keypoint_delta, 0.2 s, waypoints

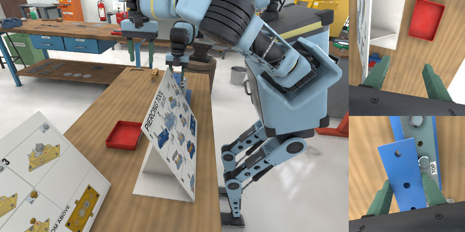R 29 397 945, 0 100 0, 99 0 -12, 48. L -106 219 683, 1 100 0, -99 1 12, 57. Base. Camera 1380, 3 56 83, 100 -5 0

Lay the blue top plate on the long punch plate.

R536507495509501500489501501 L501500501499499498499500498 B500500500
